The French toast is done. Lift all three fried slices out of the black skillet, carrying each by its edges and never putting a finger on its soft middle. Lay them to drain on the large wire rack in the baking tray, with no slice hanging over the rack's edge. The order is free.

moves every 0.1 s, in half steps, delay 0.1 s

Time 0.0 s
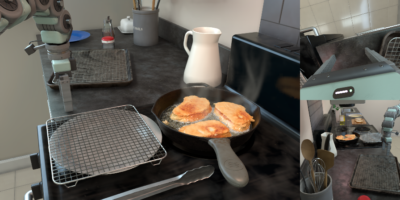C526 R432607457500600500462500593110e420526404

hold
R500494500
R500482500e500482500
R500470500e500468500
R499468502e499466502
R500480500e500478500
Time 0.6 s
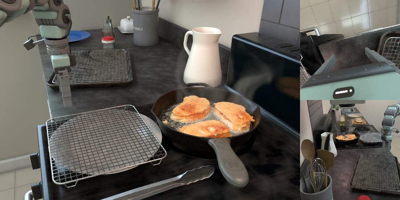C526 R432602457500600500462500593110e420522404

hold
hold
hold
hold
R500480500
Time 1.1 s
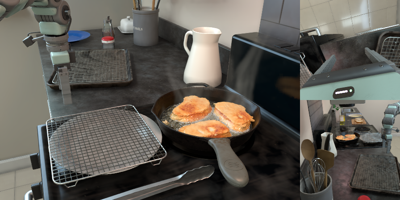C526 R432601457500600500463500593110e420520404

R501458498
R505434498500498500500e521474491
R515420494503494499500e550482484
R538428485507488499500e581492465
R562448468510480499500e597494446
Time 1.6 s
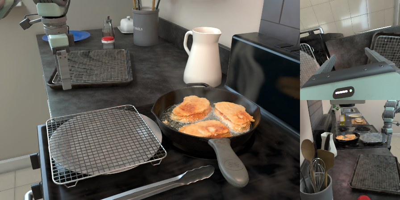C526 R436584456501600504458497591110e430515399

R574466459508476498500e601502442
R579482457509472496500e601512439
R586490457509470496500e595514434
R593496449506468494500
R596496448504468493500
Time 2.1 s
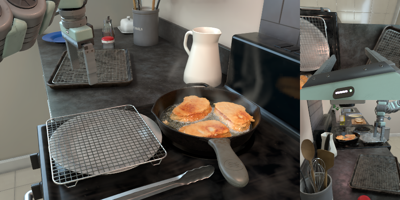C526 R455579446503599511439493579110e450517386

R595494450502468492500
R597496449498468492500
R597496449496468491500
R596496448496468491500
R595496445496468491500
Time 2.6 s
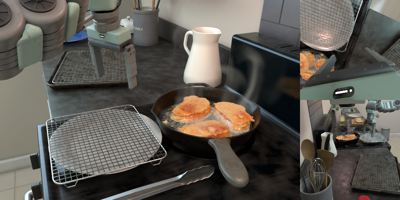C526 R482578431508599513417500555110e469516369

R594496447496468491500
R594496447495468493500
R593496449495468493500
R589496451496470491500
R574496459498474492500
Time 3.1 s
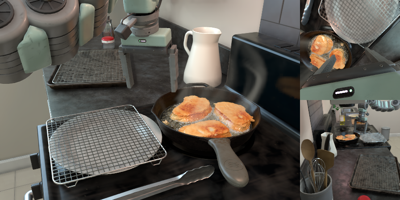C526 R505577419511599512405506531110e476515361

R553496470498480495500
R535498483500488496500
R516498493
hold
Re509520505
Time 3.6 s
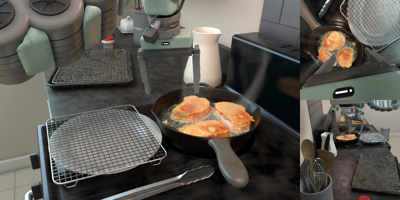C526 R515576413513598513402510519110e481514356

Re510520506
Re510520506
Re509520505
R500500500
B500505496
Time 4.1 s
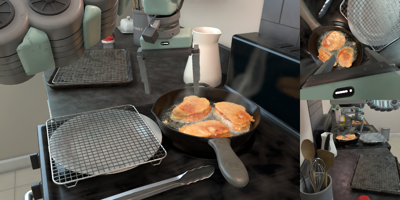C526 R515576413513598513402510519110e480514356

B499513490
B499524482
B498534474
B498544466
B498551460
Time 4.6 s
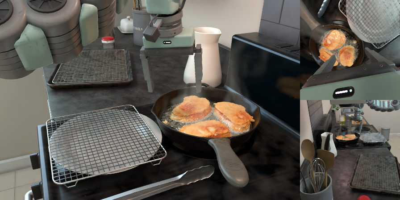C526 R517576415514598512404510525110e479514360

B499557455
B499562452
B499566450
B498567448
B498567448
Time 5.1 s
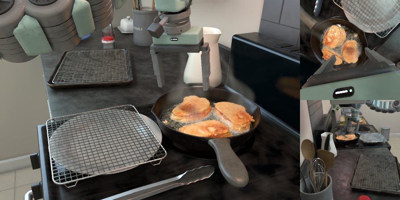C526 R524576421516598510410510542110e477514372

B499565449
B499561452
B499556456
B499550461
B499542467
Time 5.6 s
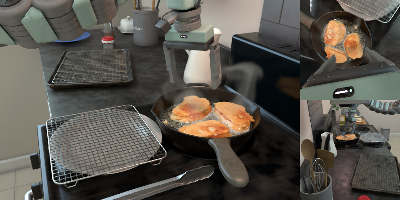C526 R531576424517598507419510558110e476514386

B498533474
B498524481
B499514489
hold
hold
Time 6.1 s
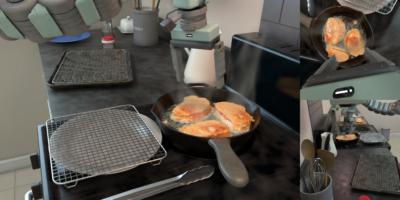C526 R535576426518598505424510564110e477514392

hold
hold
hold
R496514503499498506495
R493530508496496511500e517520535
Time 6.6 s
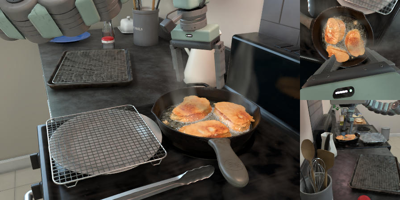C526 R534576425517598505424510564110e477514392

R488550516494496519500e520524562
R486562517492494523500e514518577
R485562515492494518500
R491554509495496509500
R498546499
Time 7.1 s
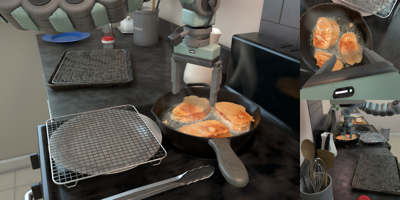C526 R531590429500600501420500560105e481519407

R499540497
R502534497
R504528497500500500500
R503518499
hold
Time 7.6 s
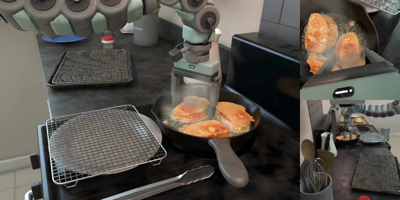C526 R532600428500600500420500560105e481524409

hold
R500500500500500500472
hold
hold
hold
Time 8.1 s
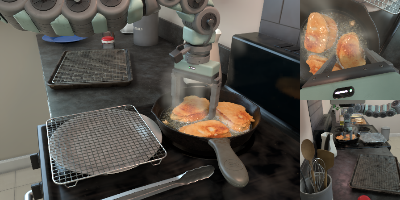C526 R532600428500600500420500559105e481525409

hold
hold
hold
hold
hold
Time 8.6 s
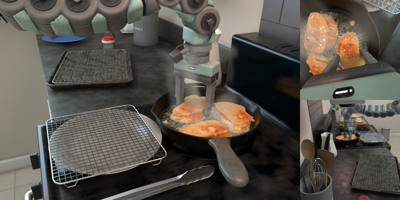C526 R532600429500600500420500559078e481525409

hold
hold
R500500500500500500497
R500500500500500500496
R500500500500500500509
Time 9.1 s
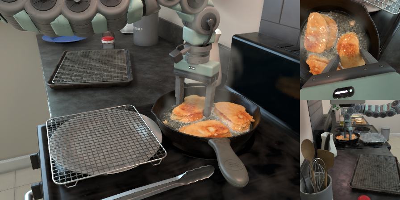C526 R532600428500600500420500559078e481525409

hold
hold
hold
hold
hold
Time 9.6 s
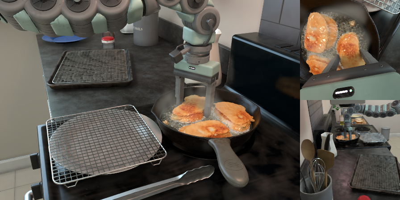C526 R532600428500600500420500560078e481525409

hold
hold
hold
hold
hold
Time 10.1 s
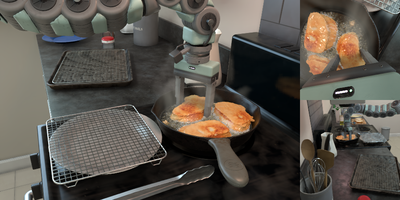C526 R532600428500600500420500560078e481525409

hold
hold
hold
hold
hold
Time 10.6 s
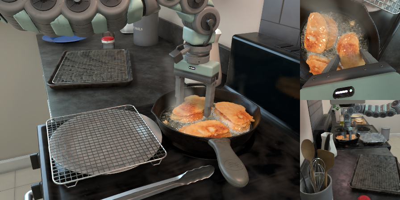C526 R532600428500600500420500559078e481525409

hold
hold
hold
hold
hold
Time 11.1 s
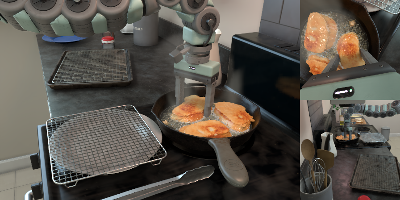C526 R532600428500600500420500560078e481525409

hold
hold
hold
hold
hold
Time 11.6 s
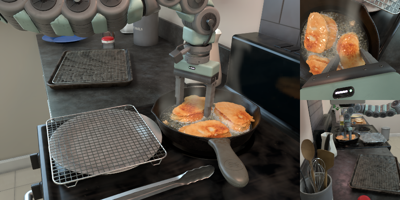C526 R532600428500600500420500559078e481525409

hold
hold
hold
hold
hold
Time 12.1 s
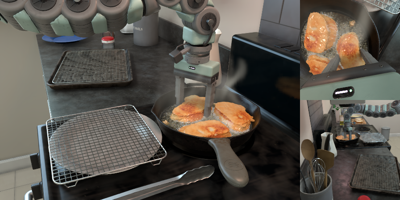C526 R532600428500600500420500560078e481525409

hold
hold
hold
hold
hold
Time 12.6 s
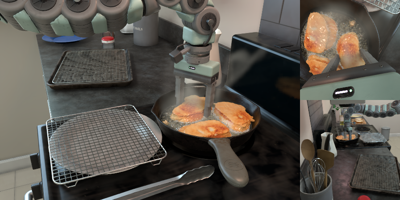C526 R532600428500600500420500559078e481525409

hold
hold
R500482500
R500462500
R503440499
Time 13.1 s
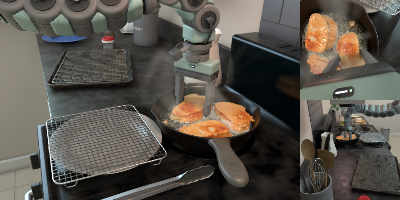C526 R531597429500600500420500559078e481524409

R501428498
R501436498
R502454501
R499476502
hold
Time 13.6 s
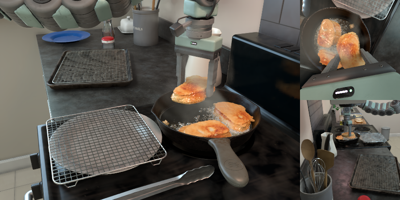C526 R532583429500600500420500559078e482516407

hold
hold
hold
R500498500
R498498503
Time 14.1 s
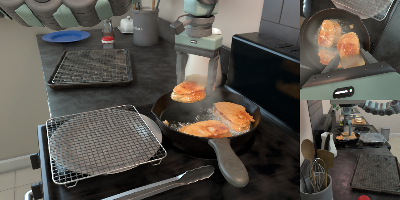C526 R532583428500600500420500559078e482516407

R487498518502496497500
R472498537503490495500
R453498556505486491500
R440498574506482490500e469518482
R431500583507480488500
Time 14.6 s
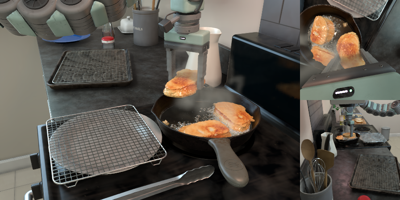C526 R525582437505600503415503553078e479518404

R428498588506478490500
R426496587505478491500
R427496590506478494500
R427498590504478497500
R427498590503478499500
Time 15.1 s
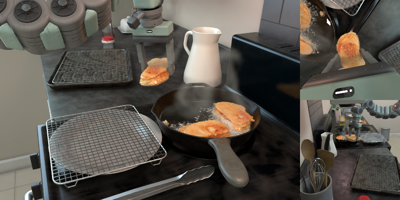C526 R505581460513599508407509536078e471523407

R426498591502478501500
R423500588502478501500
R426500587500478500500
R424502586499478502500
R426502587498478503500
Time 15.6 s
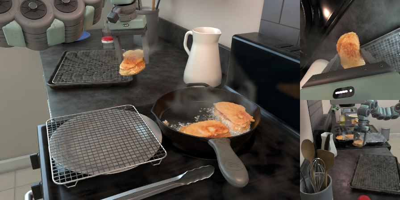C526 R484582486510599511401509515078e463523427

R424502586498478503500
R423506585495478504500
R424514581493480505500
R429526582493480505500
R438542570492482507500
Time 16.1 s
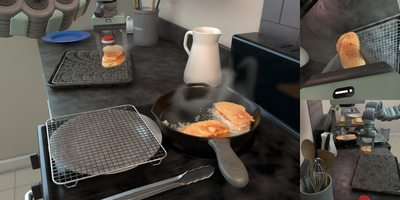C526 R466584506505600508400505497078e453523446

R457554544490488506500
R480560516492494502500e455504539
R496552500495498502500
R503534499497500501522
R504518497
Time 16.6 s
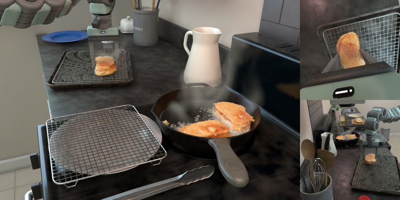C526 R458598514499600501401499489078e440525461

hold
hold
hold
hold
hold
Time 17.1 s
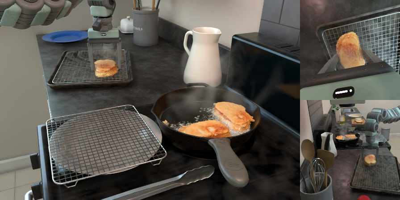C526 R458599513499600500401499489097e440526462

hold
hold
hold
R502480501501500498500
R504458500505502496500
